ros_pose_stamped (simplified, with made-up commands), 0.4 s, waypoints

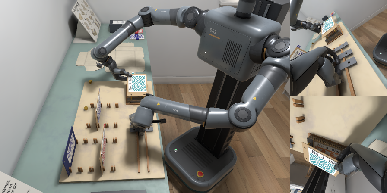R 363 -391 97, -65 75 -10, -5 -16 -99, 0, tips 17 39 123, 24 55 125, 6 54 124, -14 42 56. L 512 -82 19, 0 -1 -100, 38 93 -1, 7, tips 17 -29 107, 25 -61 109, 6 -44 67, -13 -41 59. Base. Camera 924 459 814, -48 -59 -65, -80 60 3
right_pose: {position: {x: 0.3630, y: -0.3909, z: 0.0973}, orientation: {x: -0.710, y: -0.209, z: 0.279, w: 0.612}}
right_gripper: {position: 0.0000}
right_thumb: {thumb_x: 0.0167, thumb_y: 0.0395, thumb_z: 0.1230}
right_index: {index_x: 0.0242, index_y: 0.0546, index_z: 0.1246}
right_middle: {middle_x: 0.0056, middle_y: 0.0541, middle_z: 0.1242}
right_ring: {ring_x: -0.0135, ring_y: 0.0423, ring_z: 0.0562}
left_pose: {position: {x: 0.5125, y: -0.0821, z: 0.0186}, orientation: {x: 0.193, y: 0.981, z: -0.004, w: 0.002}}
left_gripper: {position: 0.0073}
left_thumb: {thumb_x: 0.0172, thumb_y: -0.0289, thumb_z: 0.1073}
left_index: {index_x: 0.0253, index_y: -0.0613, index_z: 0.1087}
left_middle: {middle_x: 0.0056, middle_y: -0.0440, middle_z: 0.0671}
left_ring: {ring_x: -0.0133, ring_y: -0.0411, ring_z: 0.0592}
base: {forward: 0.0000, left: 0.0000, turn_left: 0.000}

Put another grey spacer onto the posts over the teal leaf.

right_pose: {position: {x: 0.3630, y: -0.3909, z: 0.0873}, orientation: {x: -0.711, y: -0.207, z: 0.276, w: 0.613}}
right_thumb: {thumb_x: 0.0207, thumb_y: 0.0656, thumb_z: 0.1112}
right_index: {index_x: 0.0231, index_y: 0.0400, index_z: 0.1187}
right_middle: {middle_x: 0.0056, middle_y: 0.0423, middle_z: 0.1181}
right_ring: {ring_x: -0.0134, ring_y: 0.0424, ring_z: 0.0561}
left_pose: {position: {x: 0.5134, y: -0.0810, z: 0.0153}, orientation: {x: 0.188, y: 0.982, z: 0.000, w: -0.002}}
left_gripper: {position: 0.0000}
left_thumb: {thumb_x: 0.0179, thumb_y: -0.0304, thumb_z: 0.1066}
left_index: {index_x: 0.0253, index_y: -0.0578, index_z: 0.1076}
left_middle: {middle_x: 0.0056, middle_y: -0.0439, middle_z: 0.0673}
left_ring: {ring_x: -0.0133, ring_y: -0.0415, ring_z: 0.0589}
base: {forward: -0.0002, left: 0.0000, turn_left: 0.001}
